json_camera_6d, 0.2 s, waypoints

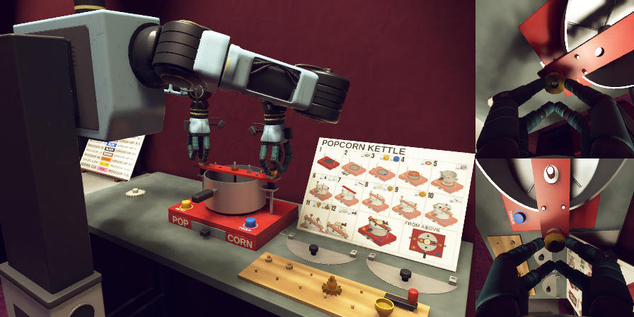R 115 32 1016, 7 98 19, 62 -19 76, 25, tips 18 -21 131, 19 21 131, -19 7 126, -19 -7 126. L -136 -5 1173, -6 97 22, 37 23 -90, 24, tips 19 20 131, 19 -20 131, -19 -7 127, -19 6 127. Base. Camera 1301, -1 -97 -25
{"right": {"position": [0.115, 0.032, 1.016], "rotation": [-0.784, -0.067, 0.617, 0.617, -0.189, 0.764], "gripper": 0.025, "thumb": [0.018, -0.021, 0.131], "index": [0.019, 0.021, 0.131], "middle": [-0.019, 0.007, 0.126], "ring": [-0.019, -0.007, 0.126]}, "left": {"position": [-0.136, -0.005, 1.173], "rotation": [0.927, -0.024, 0.373, 0.369, 0.228, -0.901], "gripper": 0.024, "thumb": [0.019, 0.020, 0.131], "index": [0.019, -0.020, 0.131], "middle": [-0.019, -0.007, 0.127], "ring": [-0.019, 0.006, 0.127]}, "base": [0.000, 0.000, 0.000]}

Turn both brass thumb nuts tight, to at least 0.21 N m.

{"right": {"position": [0.105, 0.033, 1.010], "rotation": [-0.226, -0.154, 0.962, 0.974, -0.060, 0.220], "gripper": 0.010, "thumb": [0.018, -0.007, 0.127], "index": [0.018, 0.003, 0.125], "middle": [-0.019, 0.005, 0.125], "ring": [-0.019, -0.004, 0.125]}, "left": {"position": [-0.137, -0.008, 1.184], "rotation": [0.955, 0.139, -0.263, -0.290, 0.241, -0.926], "gripper": 0.009, "thumb": [0.019, 0.010, 0.128], "index": [0.019, -0.004, 0.125], "middle": [-0.019, -0.005, 0.126], "ring": [-0.019, 0.005, 0.126]}, "base": [0.000, 0.000, 0.000]}
